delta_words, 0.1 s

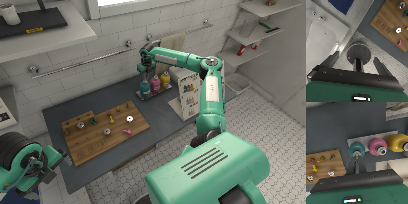R 14 778 837, 0 100 0, 83 0 55, 10. L -270 585 145, 0 100 0, 54 0 84, 110. Base. Camera 957, 6 78 63, 100 -8 0

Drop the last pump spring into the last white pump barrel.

R right 1 down 1 near 1 close 10 L right 0 B500500500
